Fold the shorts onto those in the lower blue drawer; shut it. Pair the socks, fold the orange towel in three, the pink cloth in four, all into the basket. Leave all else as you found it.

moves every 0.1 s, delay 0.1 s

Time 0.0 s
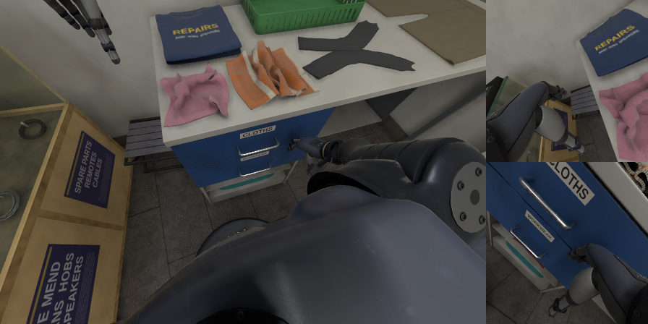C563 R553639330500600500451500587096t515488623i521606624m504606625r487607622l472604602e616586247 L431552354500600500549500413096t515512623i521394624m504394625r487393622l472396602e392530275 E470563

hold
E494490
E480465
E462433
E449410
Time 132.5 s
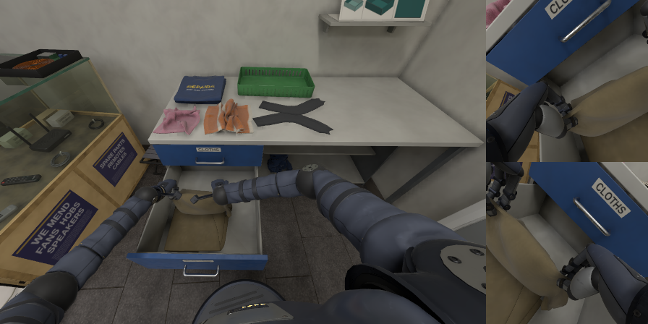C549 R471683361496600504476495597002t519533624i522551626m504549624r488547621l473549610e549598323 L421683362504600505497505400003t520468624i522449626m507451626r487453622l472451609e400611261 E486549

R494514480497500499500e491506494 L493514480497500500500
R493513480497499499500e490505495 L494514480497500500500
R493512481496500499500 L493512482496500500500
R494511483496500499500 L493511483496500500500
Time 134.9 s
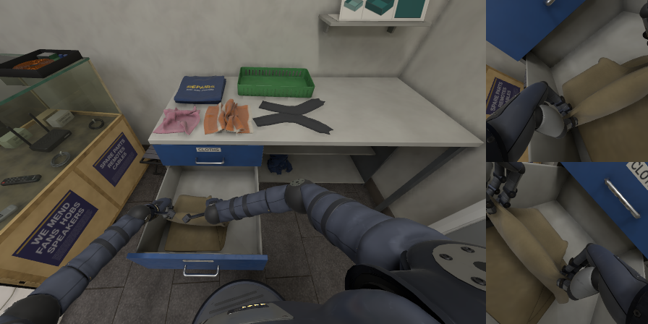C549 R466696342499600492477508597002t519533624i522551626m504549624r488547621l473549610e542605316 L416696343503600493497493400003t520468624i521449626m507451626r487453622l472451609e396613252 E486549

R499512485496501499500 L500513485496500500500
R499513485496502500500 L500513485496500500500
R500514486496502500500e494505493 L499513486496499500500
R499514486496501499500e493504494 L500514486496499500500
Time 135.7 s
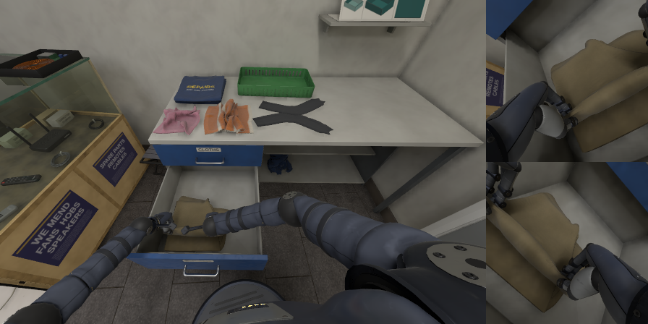C549 R465709329500598480481520596002t519533624i522551626m504549624r488547621l473549610e537611309 L416709331503598481498481402003t520468624i521449626m507451626r487453622l472451609e398615249 E486549

R500515488496502499500e493506490 L500515487496500500500
R500515488496502499500 L500516487495499500500
R500515488496501499500 L500516488495499500500
R500515489497501500500e495510484 L499515489496500501500
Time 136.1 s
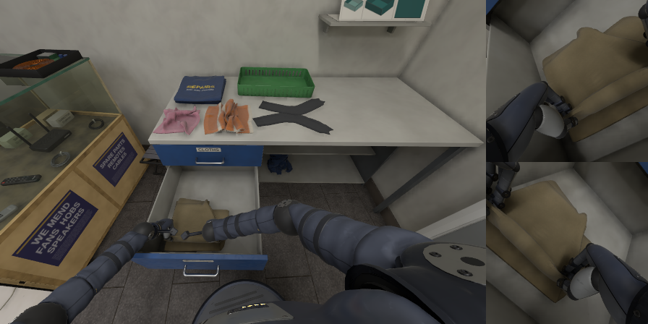C549 R465715325501597474484525595002t519533624i522551626m504549624r488547621l473549610e533613304 L416715326503597475499475403003t520468624i521449626m507451626r487453622l472451609e400617250 E486549

R499514490497501500500e496512481 L500513490497500501500
R500511492497501499500e496509485 L500511492497500500500
R500508494e496505490 L500509494
R501505496499500500500t502538481
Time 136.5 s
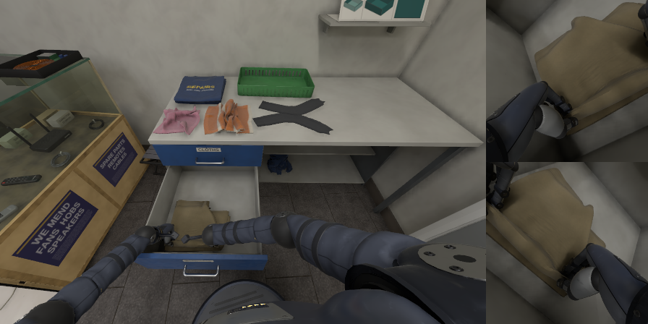C548 R464719322501596471485529595002t519533624i522551626m504549623r488547621l473549610e531617298 L415719323503596472498472404003t520469624i521450626m507451626r487453622l472451609e402618251 E486549

L500504497
hold
R501503499
hold
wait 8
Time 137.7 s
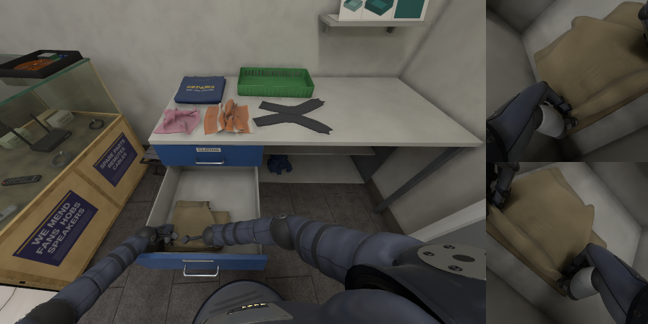C548 R464719321500596471485529595002t519533624i522550626m504549623r488547621l473549610e531617298 L415719323503596472498472404003t520469624i521450626m507451626r487453622l472451609e401618251 E486549

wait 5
R502500498498501499500t501535484i497478489m501495497r500501500l499501500 L499501497497500500500t500463483i497521489m498511494r500499500l500498500
R502496498497501498500t499520493i499493496m500504500r499509501l498507501e504501500 L499497496496501500500t498478492i499505497m498500497r500491501l499493501
Rt497499500i500512501m500516502r499516501l498520501 L499498496497501500500t496499499i500488500m497486500r499484501l499483501
R501499500t496490501i499517501m500514501r500519500l500520500 Lt495508500i500486499m497481500r500484500l500482500
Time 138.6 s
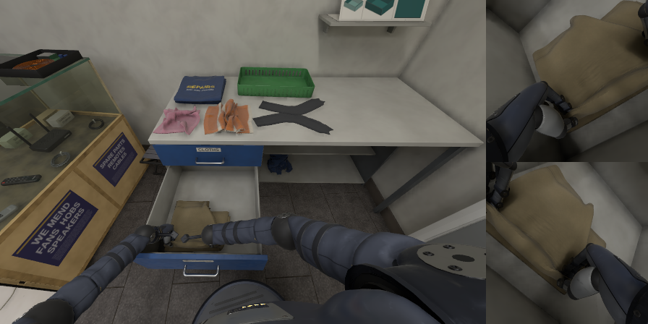C549 R465718320501595468486532594005t518535624i522555626m504556624r487556622l471558611e533618298 L415718321503595468497468405007t519467624i521445626m506445625r487444622l471443610e401617251 E486549

Rt497487501i499519500m500516501 Lt496511501i499483499m498483500r501490499
Rt498488500i499514498m500509501r501508499l502506499 L500500501t497510500i499485499r501491499l501493499
R500500501t499497499i500510497m500504500 Lt499503500i499488500m499494500l501495499
Ri500507498m500501500r500502500 Lr500496500
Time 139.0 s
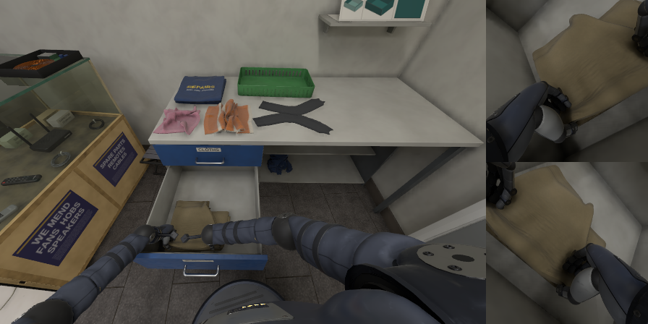C549 R465718321502595468486532594034t514522624i521573624m504569625r488570621l473572610e532618298 L415718321503595468498468405035t514478624i520428624m504429625r488430621l472428609e401617251 E486549

Rt500502500 Lt501498500
Rt501506500i500502501m499500500r500497500l500498500 Lt501493500i500498501m500501500r500502500l500502500
Rt502515497i500495501m500497499r500497500 Lt501487497i500503500m500503499
Rt502524493i500489499m500494498 Lt502481495i500508499m500505499
